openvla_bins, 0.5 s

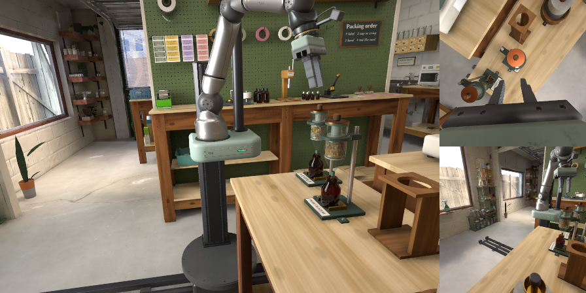R 269 -176 684, 24 97 10, -67 24 -70, 34. Base. Camera 394, -5 -96 -27

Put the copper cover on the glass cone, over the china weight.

127 126 129 128 128 128 78 128 128 128
